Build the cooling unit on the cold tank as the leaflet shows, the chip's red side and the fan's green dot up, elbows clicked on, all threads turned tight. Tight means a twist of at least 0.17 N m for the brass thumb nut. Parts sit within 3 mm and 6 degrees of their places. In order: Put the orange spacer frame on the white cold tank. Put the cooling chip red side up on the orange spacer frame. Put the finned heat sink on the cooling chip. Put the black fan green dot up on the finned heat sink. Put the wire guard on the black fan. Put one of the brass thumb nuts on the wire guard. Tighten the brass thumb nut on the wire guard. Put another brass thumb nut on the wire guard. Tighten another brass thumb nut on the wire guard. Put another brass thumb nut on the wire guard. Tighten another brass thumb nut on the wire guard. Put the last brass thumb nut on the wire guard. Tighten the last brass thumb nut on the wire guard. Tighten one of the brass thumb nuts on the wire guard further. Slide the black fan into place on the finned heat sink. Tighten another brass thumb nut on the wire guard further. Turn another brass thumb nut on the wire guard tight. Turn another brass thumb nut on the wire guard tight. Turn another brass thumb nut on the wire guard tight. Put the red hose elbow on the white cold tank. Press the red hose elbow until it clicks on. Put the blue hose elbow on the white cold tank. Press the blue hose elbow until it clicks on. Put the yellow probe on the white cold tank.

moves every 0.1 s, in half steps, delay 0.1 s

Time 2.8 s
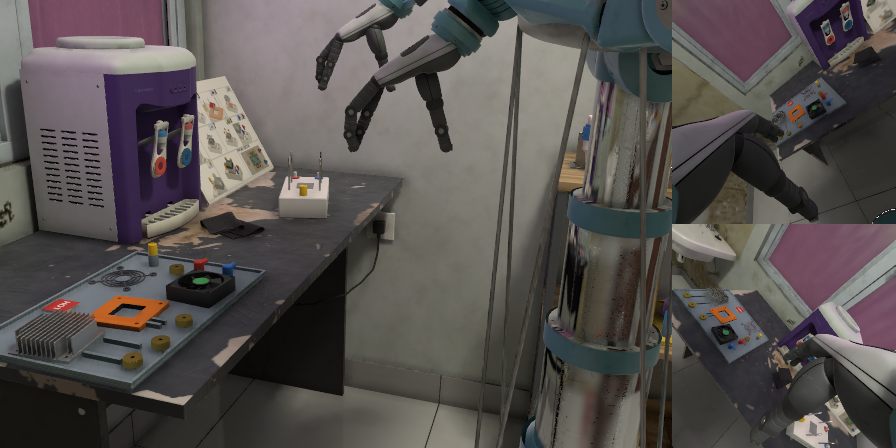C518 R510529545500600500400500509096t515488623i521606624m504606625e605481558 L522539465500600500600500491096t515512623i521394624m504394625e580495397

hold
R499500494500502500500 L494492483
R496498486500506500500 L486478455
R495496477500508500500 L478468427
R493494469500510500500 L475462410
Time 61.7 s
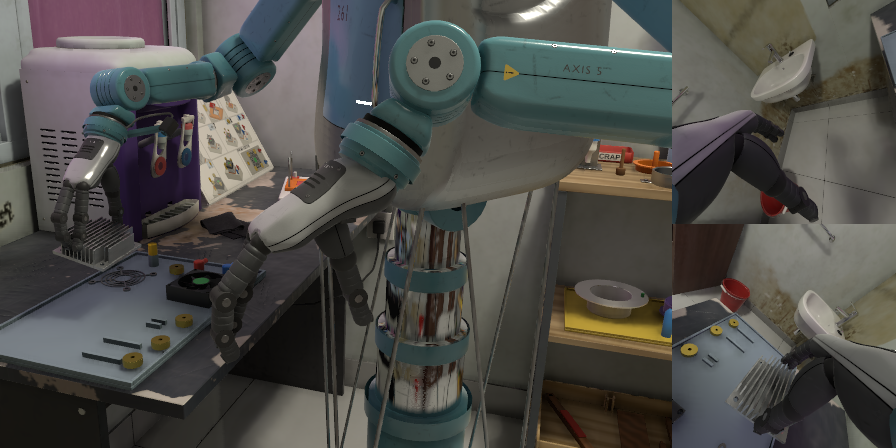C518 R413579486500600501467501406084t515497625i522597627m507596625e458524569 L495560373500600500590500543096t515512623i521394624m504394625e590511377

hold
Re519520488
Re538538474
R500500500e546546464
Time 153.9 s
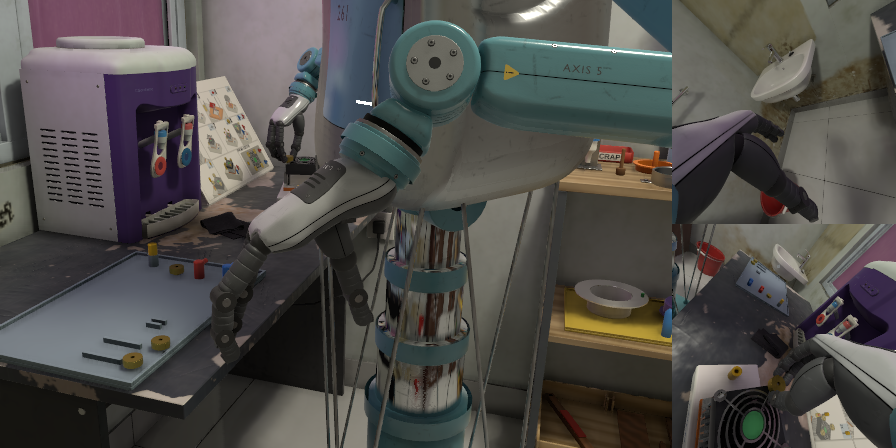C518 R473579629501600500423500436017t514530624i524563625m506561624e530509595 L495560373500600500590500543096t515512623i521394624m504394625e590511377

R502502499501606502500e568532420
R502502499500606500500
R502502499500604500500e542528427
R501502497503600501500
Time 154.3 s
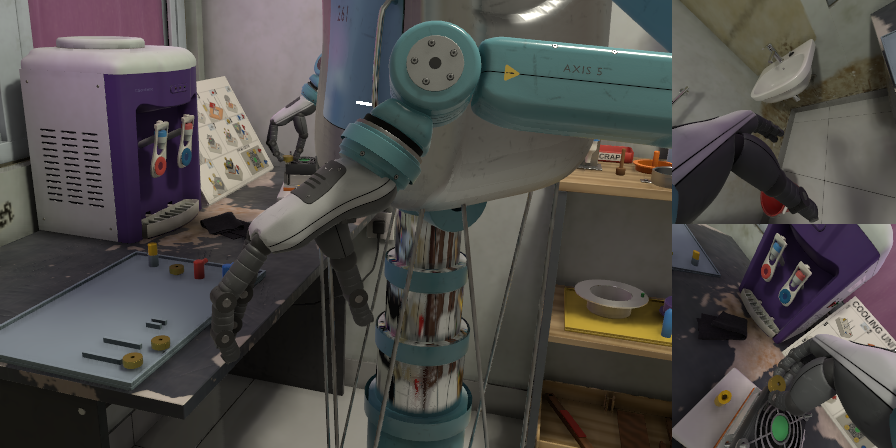C518 R474579629501600499400501510017t514530624i524563625m506561624e544514580 L495560373500600500590500543096t515512623i521394624m504394625e590512377

R501500497503600501500e492566415
R501502497502600499500e474566427
R501502497500604500500e470548455
R499502498502606499500e462536481
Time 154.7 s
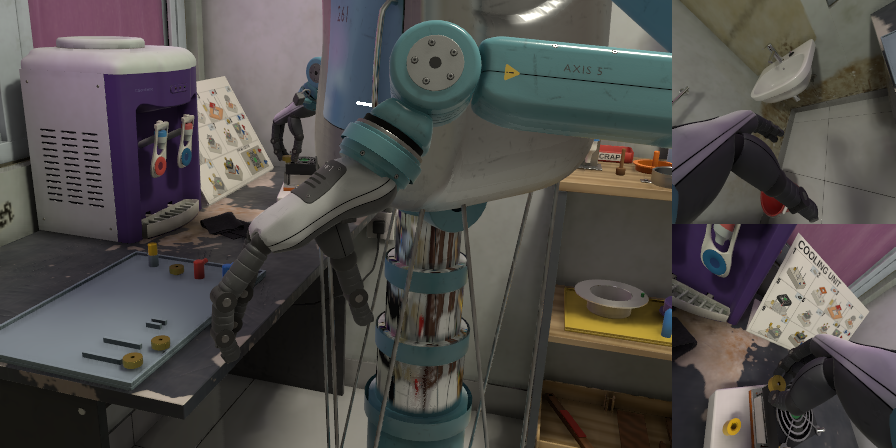C518 R474579629500600499433501574017t514530624i524563625m506562624e545525564 L495560373500600500590500543096t515512623i521394624m504394625e590511377

R500500500502608499500e436550481
R500500500502608499500
R499500498502608499500
R499500498502608496500
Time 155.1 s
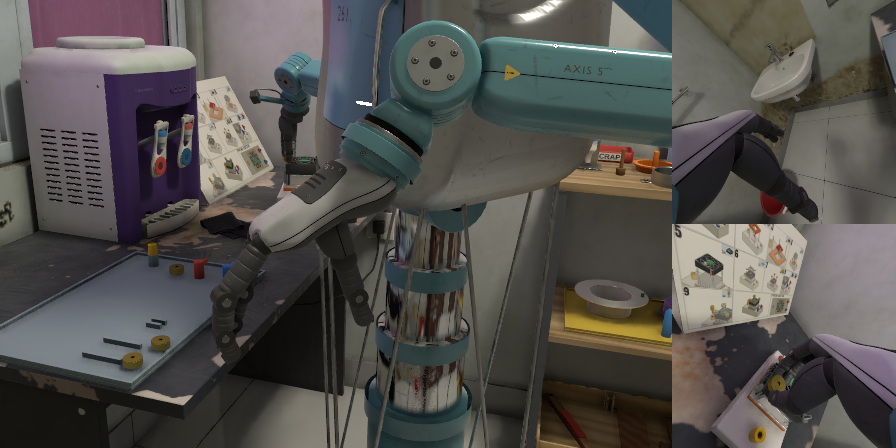C518 R474579628499600499505501600017t514530624i524563625m506561624e532535559 L495560373500600500590500543096t515512623i521394624m504394625e590511377

R498500501501608497500t504512497
R498500501501608497500
R500500500501596497500
R500498500501578497500e400496510
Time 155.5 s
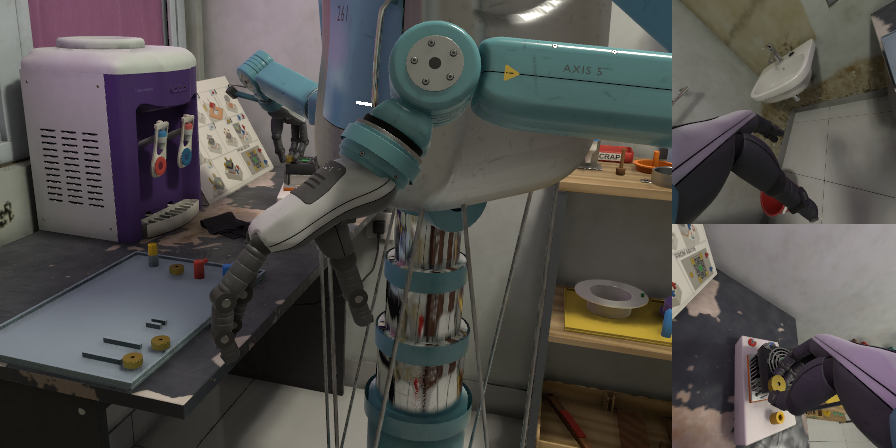C518 R474580628499600500574501567017t514530624i524563625m506561624e505543558 L495560373500600500590500543096t515512623i521394624m504394625e590511377

R500498500501548497500
R500500500501520497500e467496499
hold
R501500502500500500500
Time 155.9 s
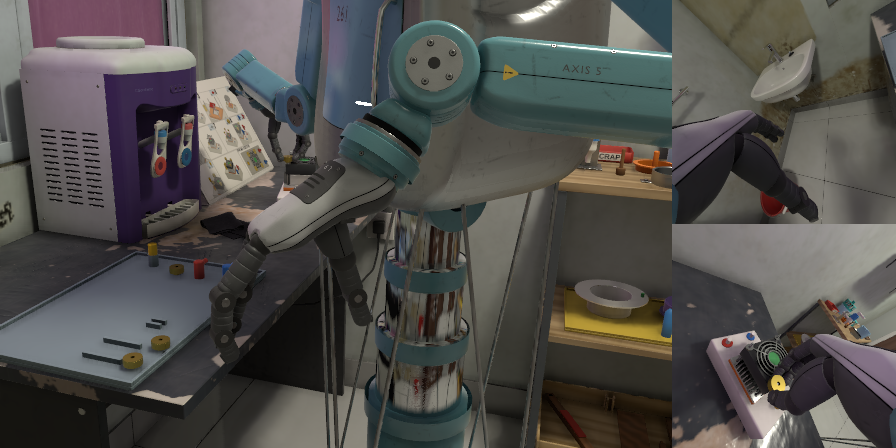C518 R474580628500600500594500534017t515530624i524563625m506561624e491542559 L495560373500600500590500543096t515512623i521394624m504394625e590511377

Rt503511497
R501500502500498500500t501505499i499497500m500499500
R501500502500496500500t500499500i500501500m500501500e496502493
R501500502500488500500t500499500e493504485
R501500502500478500500t500499500i500502500m500502500
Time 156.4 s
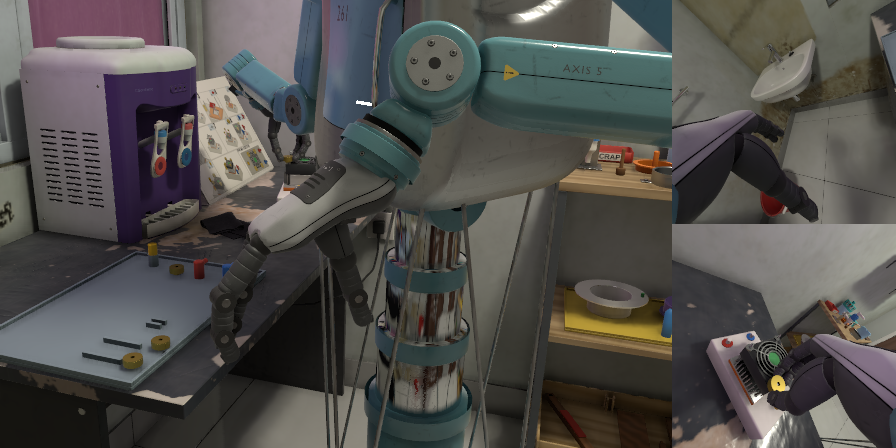C518 R474579628500600500594500535019t515529624i524563626m506561625e490542559 L495560373500600500590500543096t515512623i521394624m504394625e590511377

R501500502500458500500t501499500i500503500m500503500
R501500502500432500500i500502500m500502500
R501502502500410500500e604506478
R501502502500396500500e626494488
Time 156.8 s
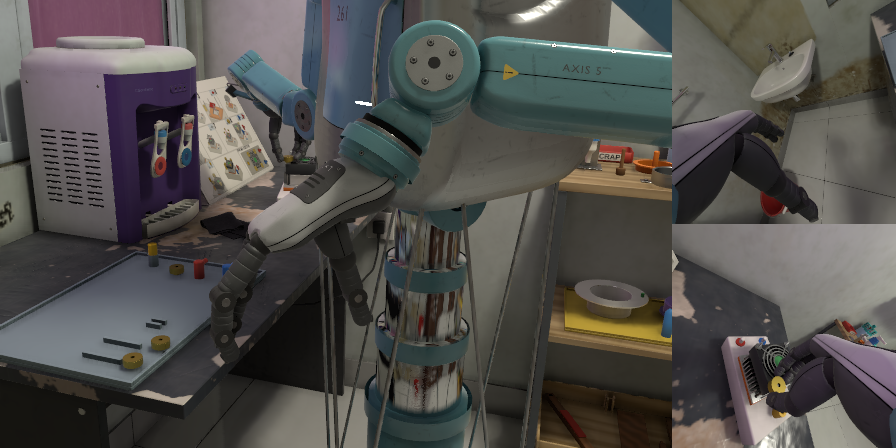C518 R474579628500600500578500562024t515526624i524566625m506564624e498544555 L495560373500600500590500543096t515512623i521394624m504394625e590511377

R500500500500392500500
R501498502501392502500e646452523
R500500500499392503500t499500499e653424549
R502502499497390502500
